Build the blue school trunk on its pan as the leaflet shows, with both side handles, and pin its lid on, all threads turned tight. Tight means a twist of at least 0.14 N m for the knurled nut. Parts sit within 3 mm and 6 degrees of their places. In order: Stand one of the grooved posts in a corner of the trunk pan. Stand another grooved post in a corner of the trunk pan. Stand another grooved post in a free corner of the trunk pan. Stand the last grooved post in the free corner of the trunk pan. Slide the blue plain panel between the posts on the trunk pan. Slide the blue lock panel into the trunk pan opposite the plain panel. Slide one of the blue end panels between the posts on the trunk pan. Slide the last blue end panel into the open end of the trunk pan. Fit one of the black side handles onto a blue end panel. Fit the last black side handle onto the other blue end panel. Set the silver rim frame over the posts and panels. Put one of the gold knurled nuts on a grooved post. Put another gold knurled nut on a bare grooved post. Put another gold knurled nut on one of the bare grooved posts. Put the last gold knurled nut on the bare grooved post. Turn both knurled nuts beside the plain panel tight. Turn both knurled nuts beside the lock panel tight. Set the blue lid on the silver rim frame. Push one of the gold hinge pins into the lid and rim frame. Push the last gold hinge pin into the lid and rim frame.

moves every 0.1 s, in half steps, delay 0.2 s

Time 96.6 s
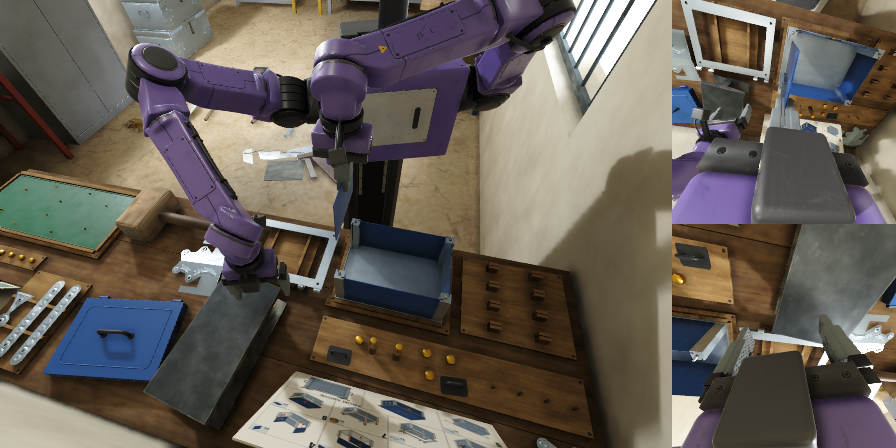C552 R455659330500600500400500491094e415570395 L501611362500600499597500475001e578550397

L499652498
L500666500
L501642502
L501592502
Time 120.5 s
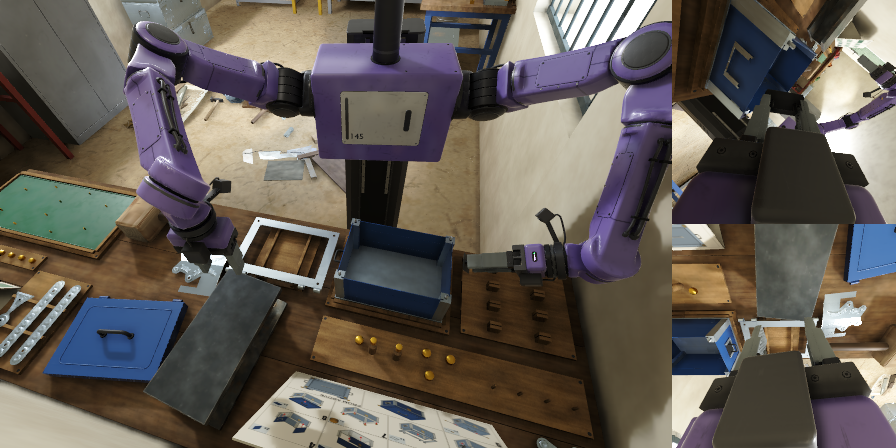C552 R441634331500600500400500508056e413566409 L567649341413544525450421465038e629567386

L502548514608468505500
L502554512610474504500
L502556508604478506500
L501542504576486504500
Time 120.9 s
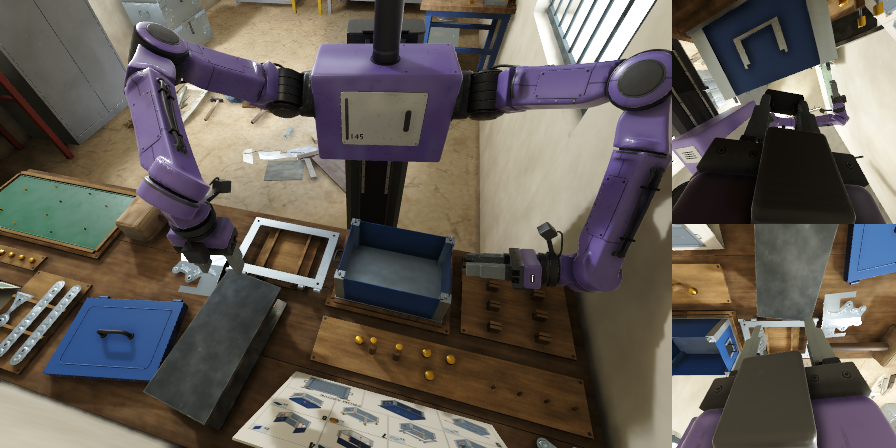C552 R441634331500600500400500508056e413566409 L568656344407526526465455418038e630576380

L501524502544492501500
hold
hold
hold
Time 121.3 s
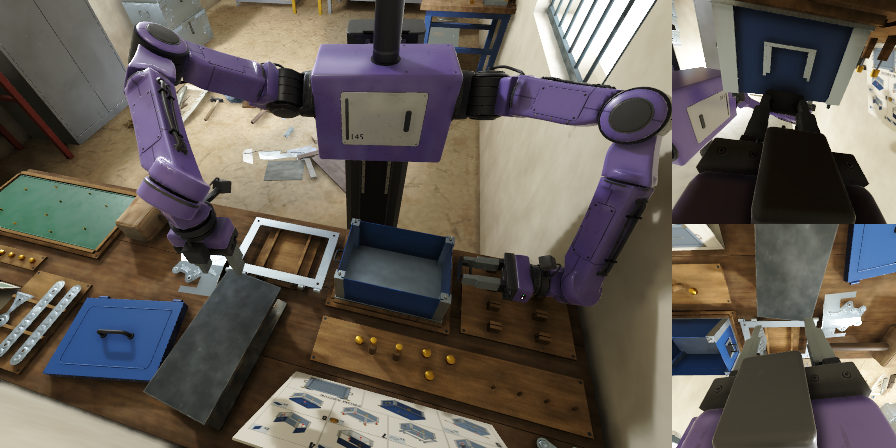C552 R441634330500600500400500508056e413566409 L568663344404511525474497403038e630587376

hold
L489506504
L479510506
L473514508e483504486
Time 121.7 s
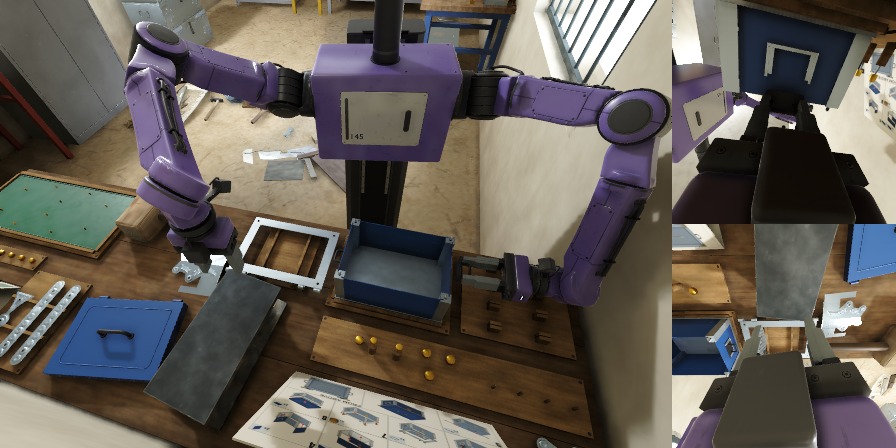C552 R441634331500600500400500508056e413566409 L568663345404511525475500403038e630587376

L477514507
L486514502
L494512502
L498516501
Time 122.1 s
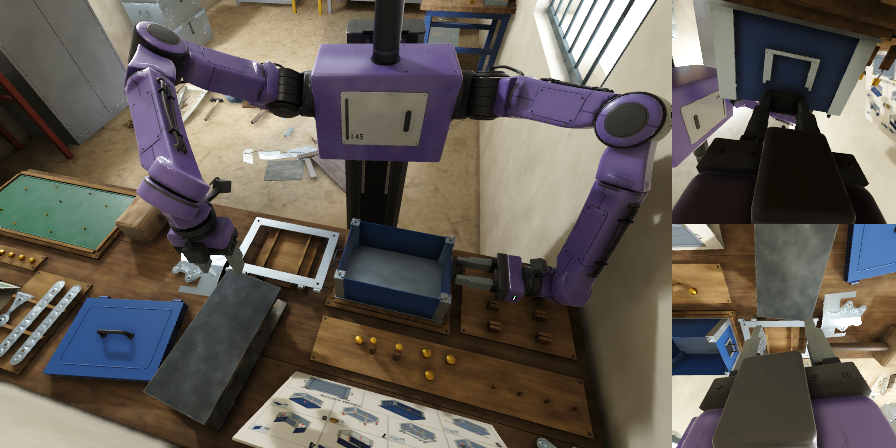C552 R441634331500600500400500508056e413566409 L564665346404510525475500403038e628588374

L500520500
L500518500
hold
hold
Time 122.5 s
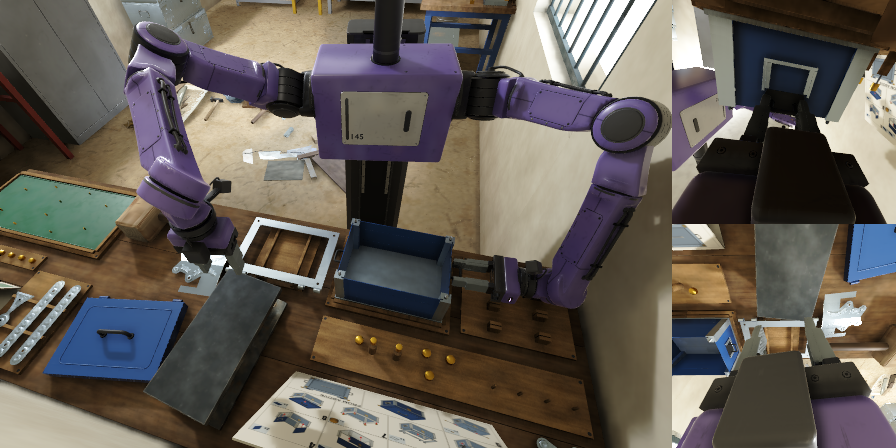C552 R441634330500600500400500508056e413566409 L564667346404511525475500403038e627589373

hold
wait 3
L498498501
hold
hold
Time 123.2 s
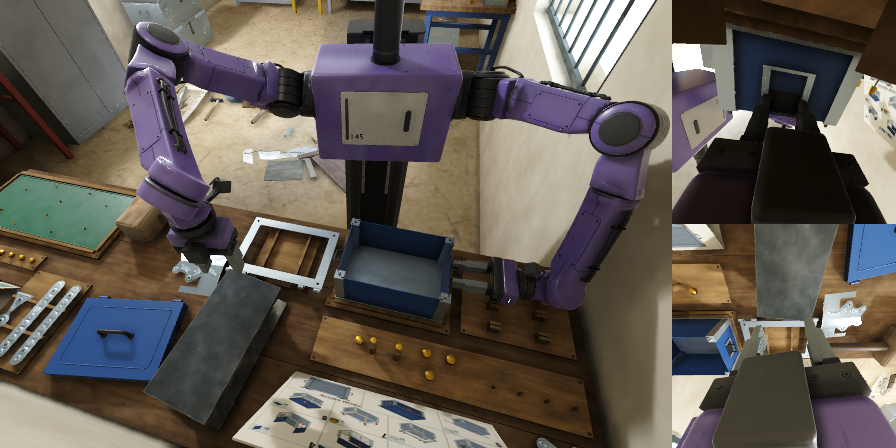C552 R441634330500600500400500508056e413566409 L564669346404511525475500403038e627590372

hold
L500518500
L502536499
L502542499
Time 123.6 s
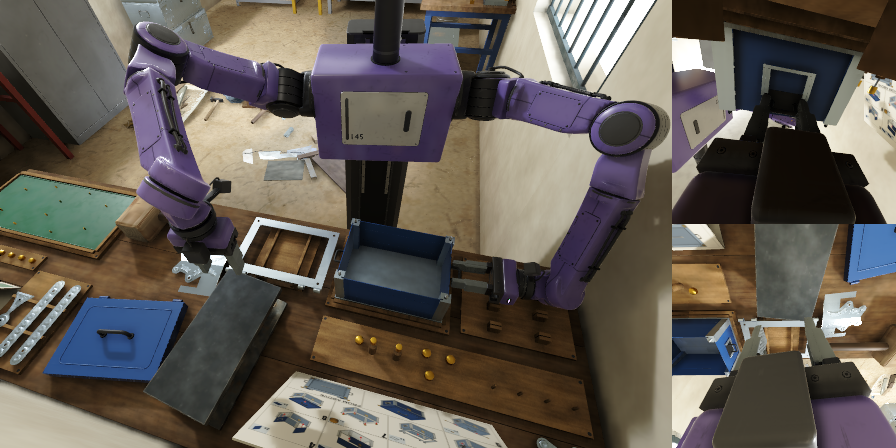C552 R441634330500600500400500508056e413566409 L563669346404511525475500403038e627590373

L502536499
hold
L501510502
hold
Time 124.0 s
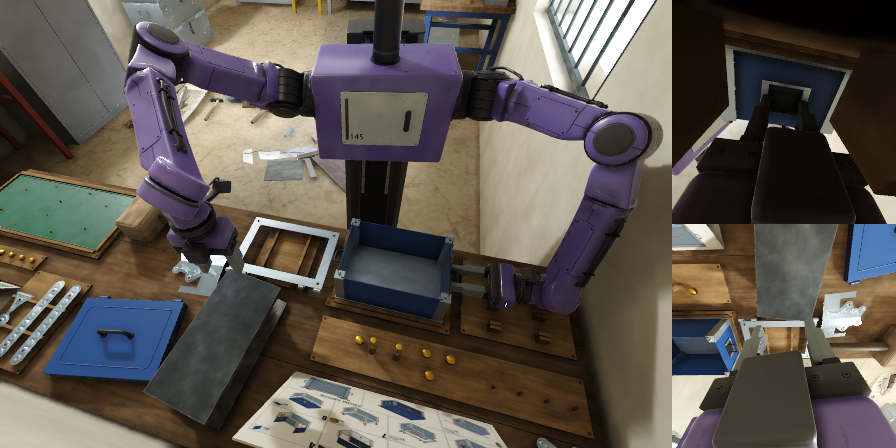C552 R441634330500600500400500508056e413566409 L564674346404510525474500403038e626595371

hold
L500500500
hold
R507506517500492500494e488506510 L500500500500500500518
R522516545500478500500e476512524
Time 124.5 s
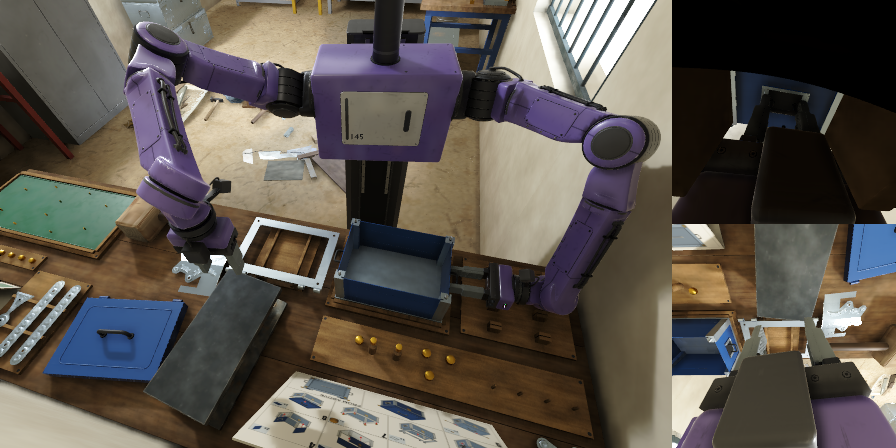C552 R441634330500600500400500508056e413566409 L564676346404511525475500403038e626596371

R532528570500456500500e463522536 L513500496
R536538577500434500500e459532538 L539500490
R533550574500416500500e461542529 L550476487490500495500
R533562567502406499500e463550522 L540432488472504483500
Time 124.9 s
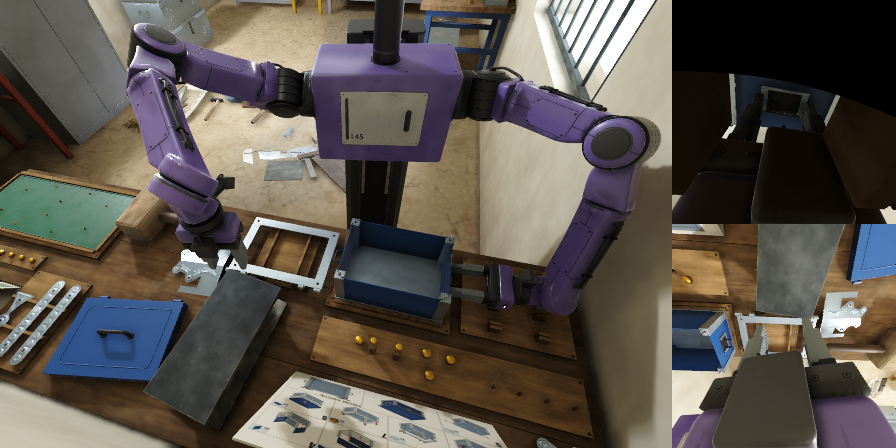C552 R444636336500600500400500498050e410568412 L564676345404511525475500403056e626596371

R529578562502402499500e465556515 L524390489451510471500e499348551
R527594561500402500500e467560508 L514366490435516459500e479316569
R523612554500404500500e473562500 L514362485427522453500e458314582
R520628546500408500500 L519370480423528448500
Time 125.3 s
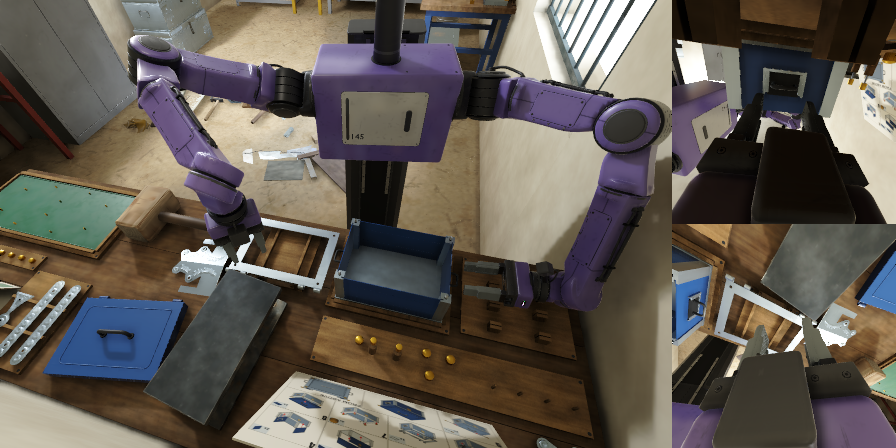C552 R449645347500600500412500452050e404575416 L571668343405520525473490404056e629586375

R517640535500412500500 L525386472423536446500
R511648524500418500500 L531402463427542445500
R507626515499434498500 L534420460431548444500
R503582510 L535436456434552441500
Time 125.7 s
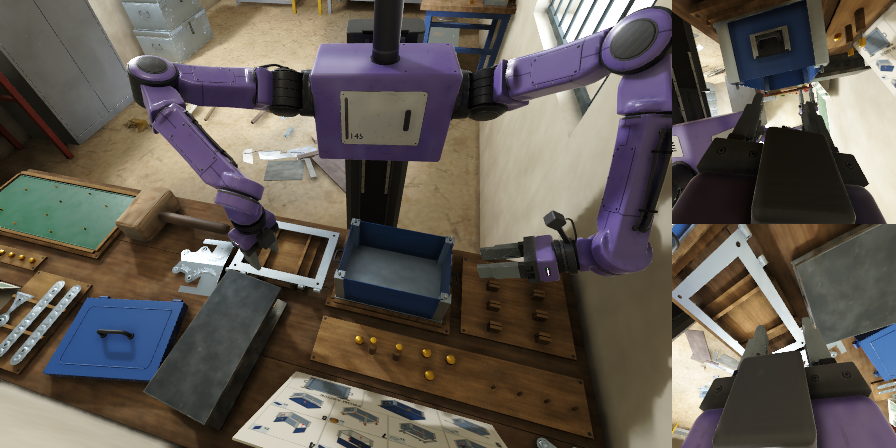C552 R452665354499600500448500415050e400584415 L573647340419554521455464419056e621558388

R501540504 L536450453440556439500
L538462453445560437500
L540474452454564437500
R500500500500500500500 L540484452459568435500
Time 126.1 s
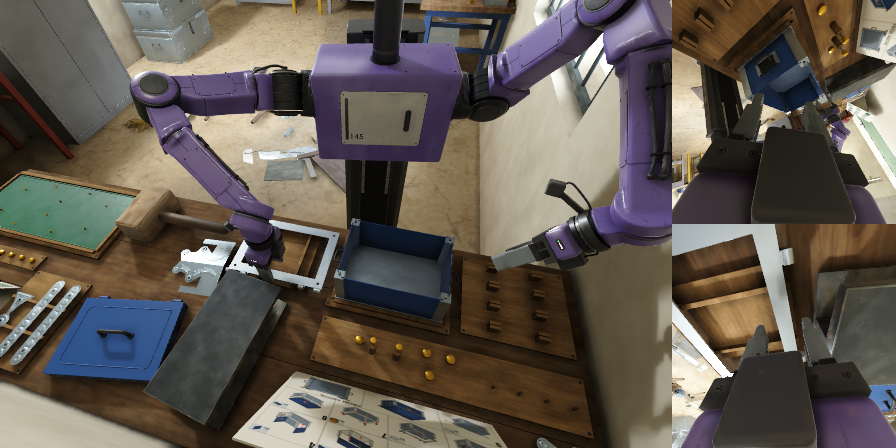C552 R453680356500600500473500404050e400590411 L578637335442580515427458446056e608545397

L541496443467564439500
L544508432475556447500
L541514435484540461500
L528512454
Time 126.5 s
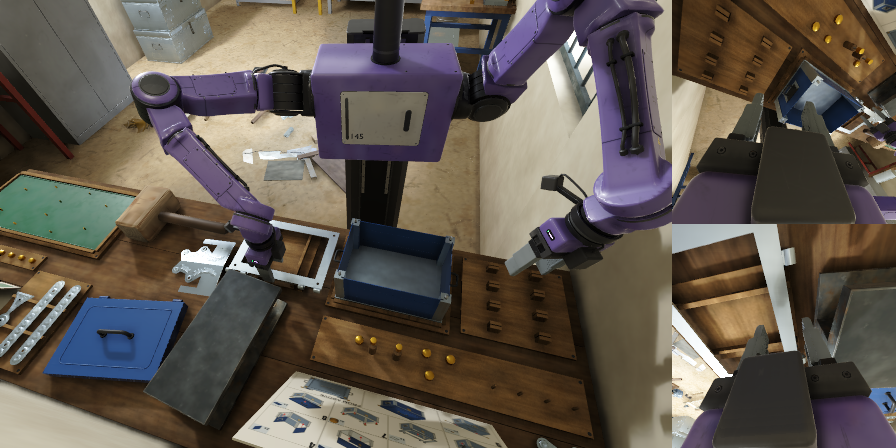C552 R453681356500600500475500403050e400590411 L585633326482598505402482490056e594541398

L516508476496510489500
hold
R500498500
hold
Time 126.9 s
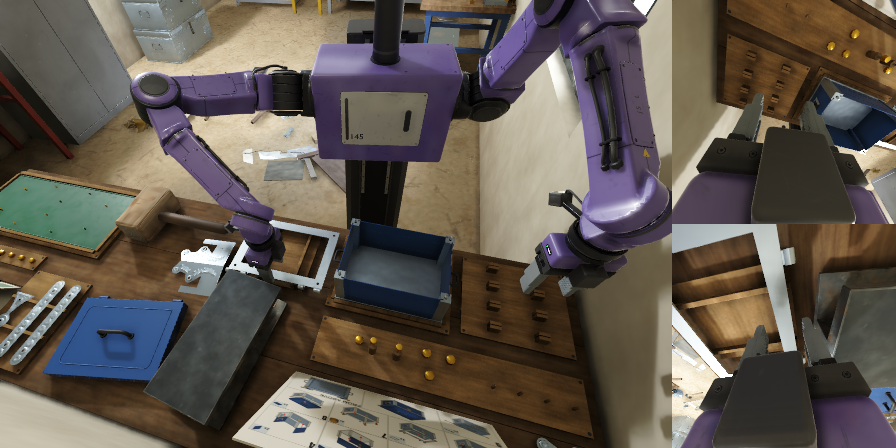C552 R453681356500600500475500403050e400590411 L590634318498600501400498508056e589543394

R499502498
R499518498e499512496
R498536501
R498548501
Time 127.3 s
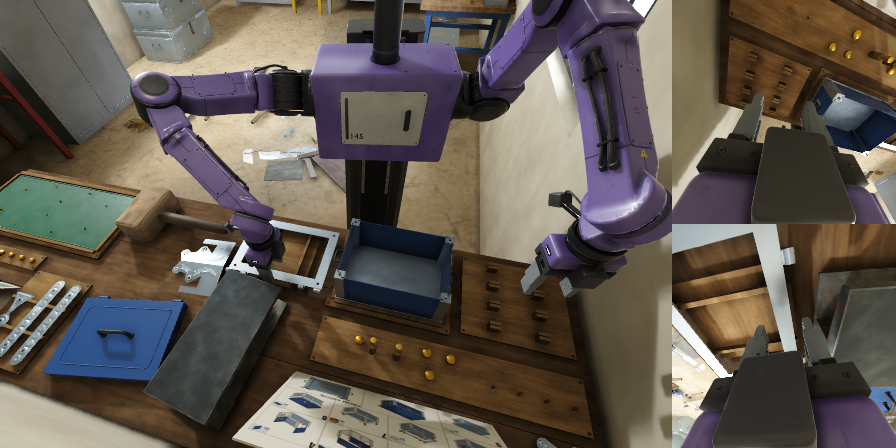C552 R453681356500600500475500403050e400590411 L590634318500600500400500509056e589543393

R498552501
R500542500
R500528500
hold
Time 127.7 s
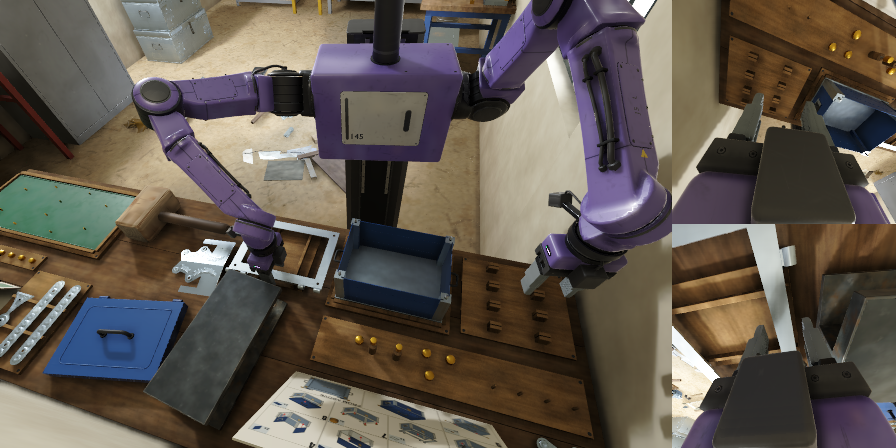C552 R453686356500600500475500403050e401592409 L590634318500600500400500509056e589543393

R500506500498498501460
R500502500498498501460
R500500500500500500460
R500500500500500500490
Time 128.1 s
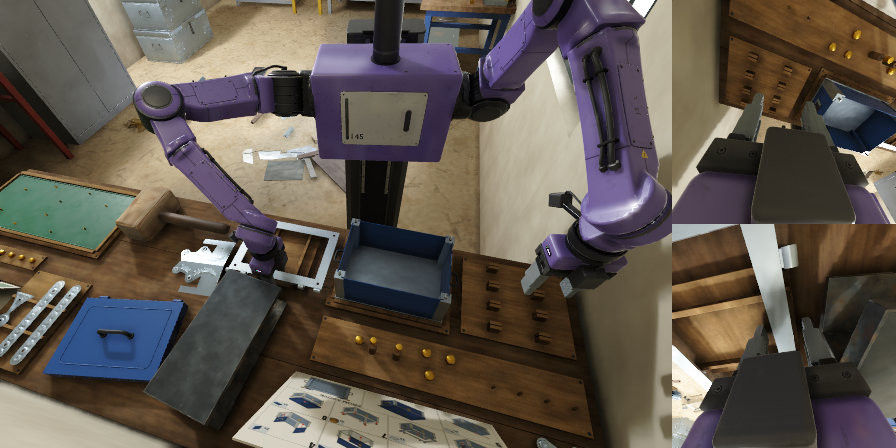C552 R453691356500600500475500403045e401593407 L590634318500600500400500509056e589543393

R500496500500500500490
R501478502500500500490
R501454502
R501416502e490480530
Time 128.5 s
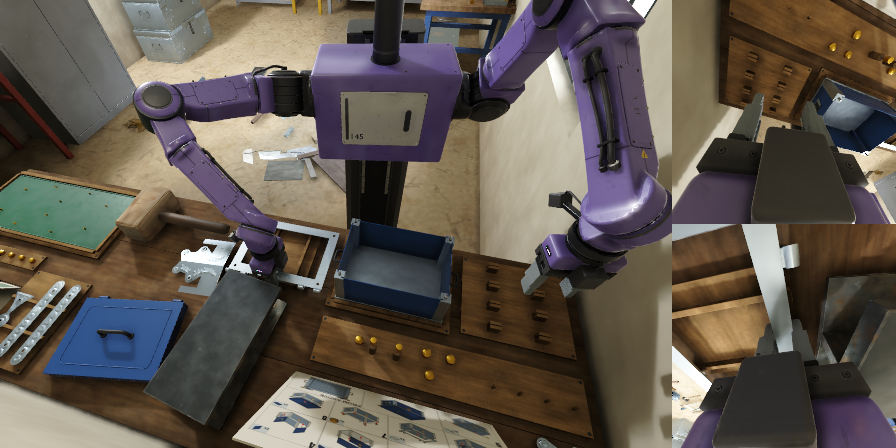C552 R453691356500600500475500403024e401593407 L590634318500600500400500509056e589543393

R500386500e489472539
R500368500e487468546
R508364500e497462532
R540374488e521446494
